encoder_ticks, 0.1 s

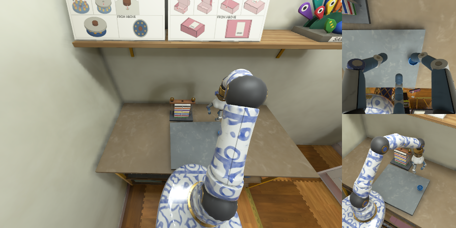R joints 10 32 -10 92 6 56 97, 537 -145 182, 1 0 -100, -47 -88 0, 57, tips 0 -36 147, 31 18 147, -32 18 147. Torso joints 574. Base. Camera 18 152 776, 66 1 -75, 1 -100 0
2160,2412,1937,3093,2119,2689,3146,57,0,-36,147,31,18,147,-32,18,147,574,0,0,2048

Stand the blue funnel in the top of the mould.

2204,2424,1934,3165,2127,2608,3088,56,0,-36,147,31,18,147,-31,18,146,574,0,0,2048
